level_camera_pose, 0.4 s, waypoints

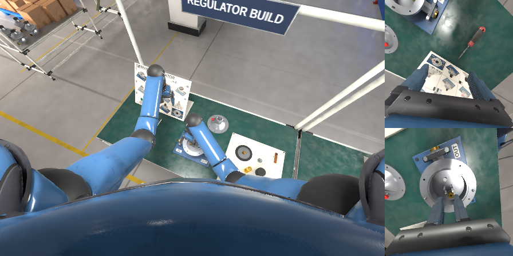R 5 814 332, 0 100 0, -54 0 -84, 25. L -165 707 523, 0 100 0, -100 0 2, 94. Base. Camera 942, 0 89 45, 100 0 0
R501704333500600500446500416025 L459677381500600500400500502094 B500500500

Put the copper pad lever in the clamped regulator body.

R538701326500600500413500450025
